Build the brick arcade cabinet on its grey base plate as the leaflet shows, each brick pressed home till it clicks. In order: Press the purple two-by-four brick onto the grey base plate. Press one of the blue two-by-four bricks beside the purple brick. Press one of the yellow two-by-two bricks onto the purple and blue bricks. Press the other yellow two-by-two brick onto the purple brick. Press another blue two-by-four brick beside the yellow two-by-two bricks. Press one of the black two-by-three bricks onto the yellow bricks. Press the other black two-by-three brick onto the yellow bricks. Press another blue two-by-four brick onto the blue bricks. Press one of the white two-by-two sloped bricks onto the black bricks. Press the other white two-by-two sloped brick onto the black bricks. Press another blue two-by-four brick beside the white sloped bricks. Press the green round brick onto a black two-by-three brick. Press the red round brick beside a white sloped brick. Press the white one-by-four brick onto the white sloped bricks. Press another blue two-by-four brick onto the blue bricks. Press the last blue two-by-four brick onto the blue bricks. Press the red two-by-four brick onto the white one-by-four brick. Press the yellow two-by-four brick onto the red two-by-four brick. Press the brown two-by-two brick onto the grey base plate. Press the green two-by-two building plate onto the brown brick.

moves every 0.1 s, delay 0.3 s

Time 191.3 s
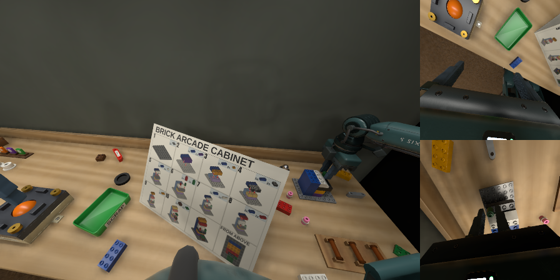C537 R611609342500600500485500401023e629539271 L391567286500600500599500515110e366538220

R519471485
R532486473500500500503
R537497463
R534502457e506523454
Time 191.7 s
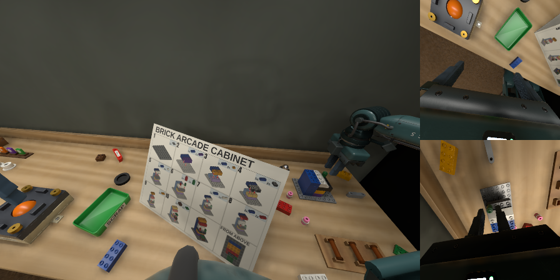C537 R613601341500600500485500401026e630538269 L391567286500600500599500515110e366538220

R529504453e504526451
R526504451e499529451
R524503449
R522503449500500500503
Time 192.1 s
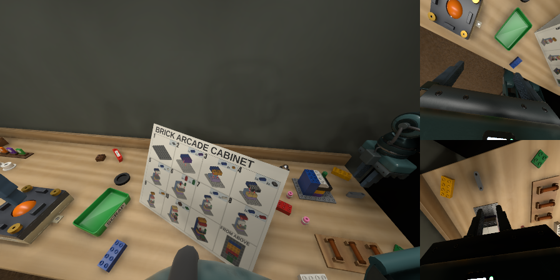C537 R628599325500600501485501401028e634545253 L391567286500600500599500515110e366538220

R522504449
R521503451e489505456
R518503458e491493463
R514502467e492491471
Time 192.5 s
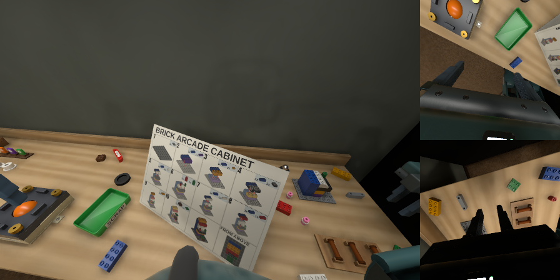C537 R638601303500600501485501401031e632556232 L391567286500600500599500515110e366538220

R507501482
R502500494
hold
hold
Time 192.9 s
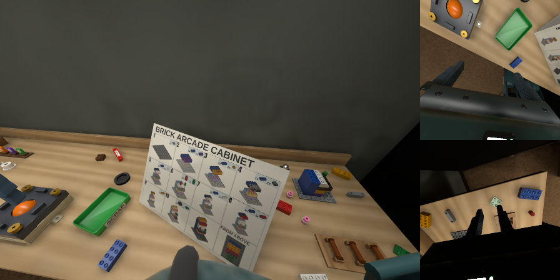C537 R645601287500600501485501401031e628556215 L391566286500600500599500515110e366538220

B500501500
B497504500
B493510500
B488517500
B483524500
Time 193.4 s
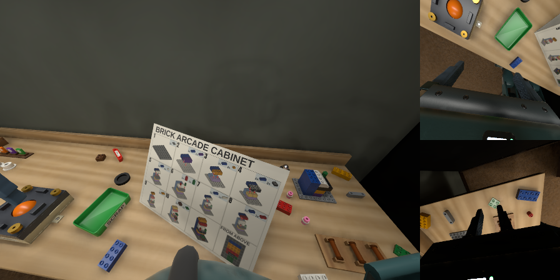C537 R645602286500600501485501401031e628555214 L391567286500600500599500515110e366538220

B479529500
B477532500
R500500500 B476534500
B476535500
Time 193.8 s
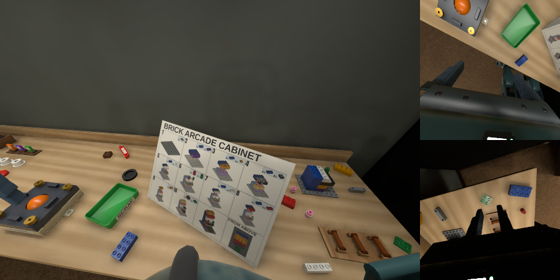C537 R645602286500600500485500401031e629555215 L391567286500600500599500515110e368538221

B477533499
B480529499
B483524500
B488517500
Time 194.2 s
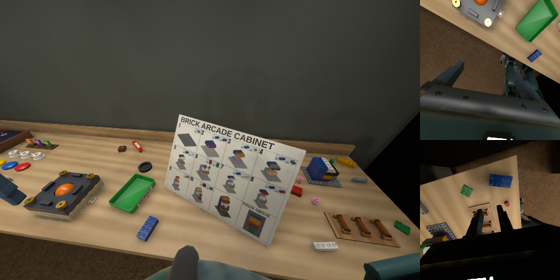C537 R645602286500600500485501401031e629555216 L391567286500600500599500515110e368538222

B493510500
hold
hold
hold
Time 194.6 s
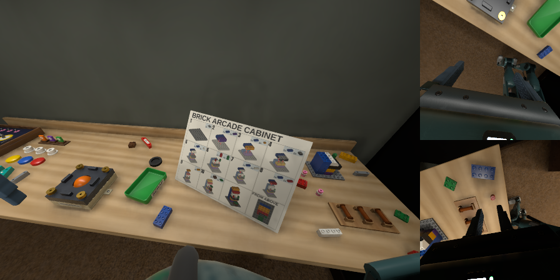C537 R645601287500600501485501401031e629555215 L391567286500600500599500515110e367538221

hold
hold
R500517498
R501533497
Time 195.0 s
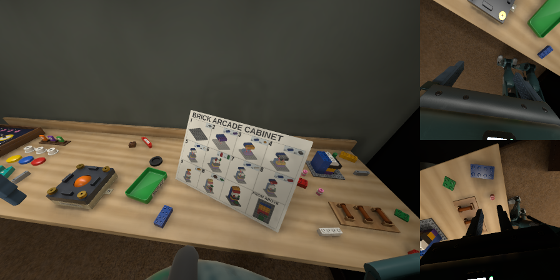C537 R645602286500600500485501401031e628555214 L391567286500600500599500515110e366538220

R501538495e497505496
R501533496e497508497
R500520498
R500507499
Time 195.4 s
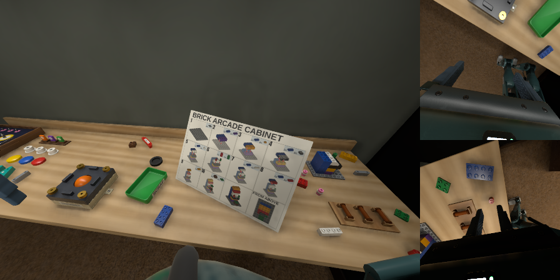C537 R645610285500600500485500401031e627555213 L391567286500600500599500515110e366538220

R500500500
hold
hold
hold
hold
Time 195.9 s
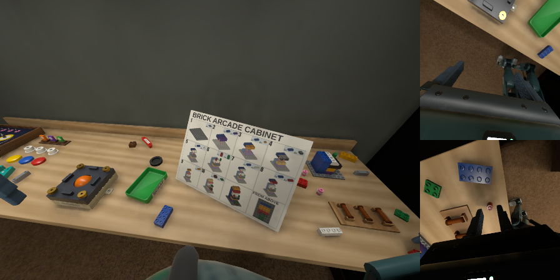C537 R645617284500600500485500401031e626557212 L391567286500600500599500515110e366538220

R501500501
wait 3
R500508500500500500496
R500516500
R500518499
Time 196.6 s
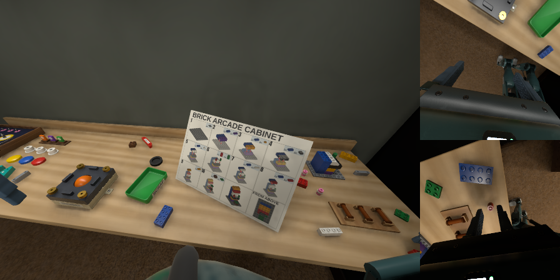C537 R646617285500600500485500401031e627557212 L391567286500600500599500515110e366538220

R500514499
R500508500e499504500
hold
hold
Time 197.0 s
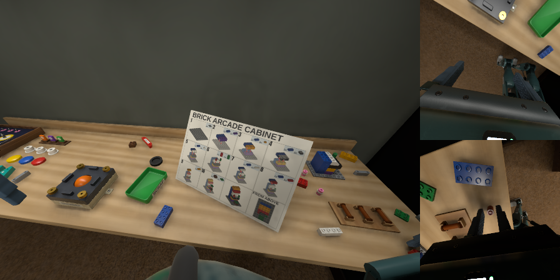C537 R646623284500600500485500401027e627557213 L391566286500600500599500515110e366538220

R500500499500500500480
hold
hold
hold
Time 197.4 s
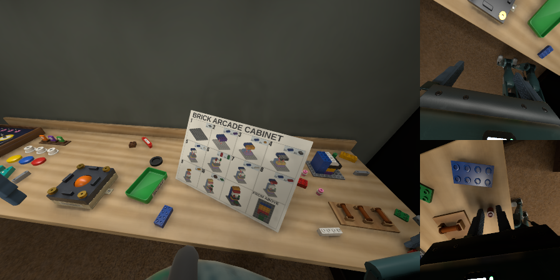C537 R646625285500600500485500401027e627558213 L391567286500600500599500515110e366538220

hold
hold
R500483500
R500466502e501495499
R499457509e504495507
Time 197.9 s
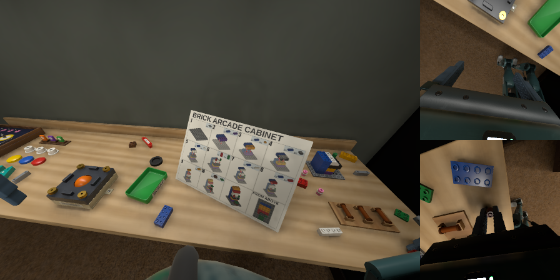C537 R646625284500600500485501401014e627558213 L391567286500600500599500515110e366538220

R498456519e508494516
R497463532e513490530
R496472543e515489541
R496481549e514487547
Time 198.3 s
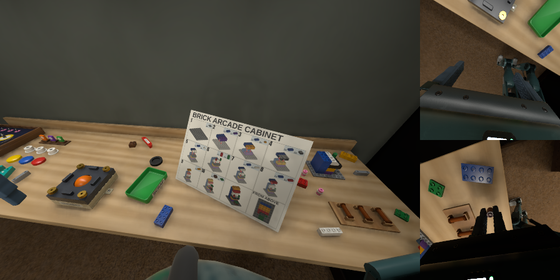C537 R646613286500600501485501401014e627557213 L391567286500600500599500515110e366538220

R496488551e511484549
R495493553e507485549
R495494553
R495494553
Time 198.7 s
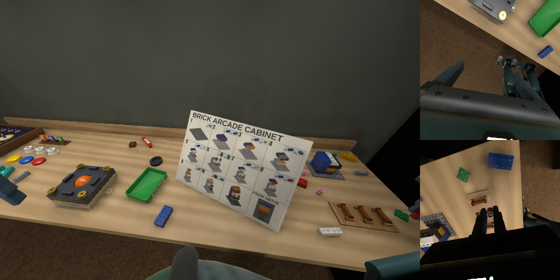C537 R644600302500600500485500401014e633552229 L391567286500600500599500515110e366538220

R495495552
R495495553
R495495554
R495498552
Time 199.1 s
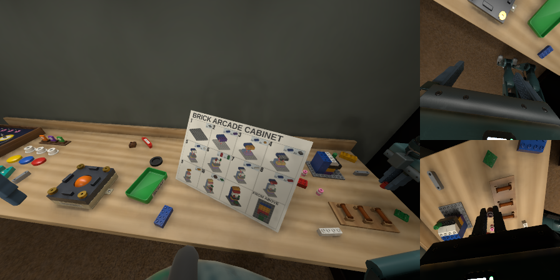C537 R642598325500600500485500401014e634545250 L391567286500600500599500515110e366538220

R495502548
R497510535500500500500
R498517520
R500514507
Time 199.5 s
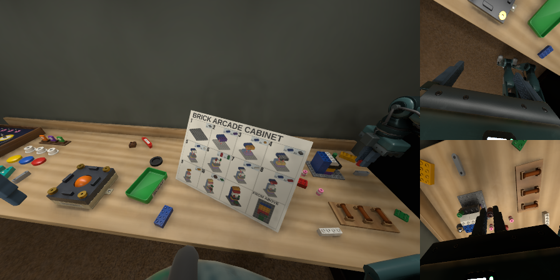C537 R640596347500600500485500401014e628538273 L391567286500600500599500515110e366538220

R501506501
hold
hold
R500506499
